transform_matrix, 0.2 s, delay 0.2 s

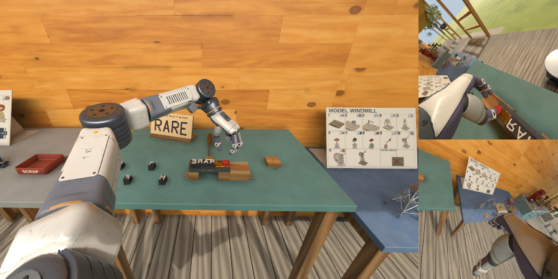R 537 -198 332, 0 0 -100, 100 0 0, 96, tips 15 -12 123, 21 106 124, 4 106 125, -13 107 122, -28 104 102. L 574 395 142, -1 0 -100, -27 96 0, 32, tips 16 -23 124, 23 -70 125, 6 -70 125, -10 -40 66, -21 -39 59. Head 42 28. Camera 117 62 482, 65 59 -47, 67 -74 0
right matrix: 0.000 1.000 -0.001 0.537 1.000 0.000 0.001 -0.198 0.001 -0.001 -1.000 0.332; gripper: 0.096; thumb: 0.015 -0.012 0.123; index: 0.021 0.106 0.124; middle: 0.004 0.106 0.125; ring: -0.013 0.107 0.122; little: -0.028 0.104 0.102
left matrix: -0.963 -0.268 -0.008 0.574 -0.268 0.963 -0.001 0.395 0.008 0.001 -1.000 0.142; gripper: 0.032; thumb: 0.016 -0.023 0.124; index: 0.023 -0.070 0.125; middle: 0.006 -0.070 0.125; ring: -0.010 -0.040 0.066; little: -0.021 -0.039 0.059
head: 0.739 0.490

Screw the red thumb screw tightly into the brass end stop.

left matrix: -0.759 -0.651 0.001 0.589 -0.651 0.759 -0.001 0.405 -0.001 -0.001 -1.000 0.092; gripper: 0.031; thumb: 0.015 -0.024 0.124; ring: -0.011 -0.040 0.066; little: -0.021 -0.039 0.060
